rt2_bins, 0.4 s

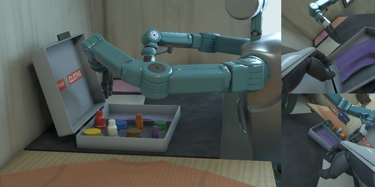R 593 -28 84, 0 0 -100, -15 99 0, 52, tips 15 13 124, 21 80 125, 4 80 125. L 644 244 123, 0 0 -100, -31 95 0, 22, tips 15 -28 124, 21 -65 125, 4 -66 125. Base. Camera -146 1637 540, 41 -88 -25, -91 -42 -3

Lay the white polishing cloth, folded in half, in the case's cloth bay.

0 170 98 106 128 128 132 117 128 128 128 128 128 128 128 128 128 128 128 128 128 128 128 194 128 128 128 128 128 128 128 128 128 128 128 128
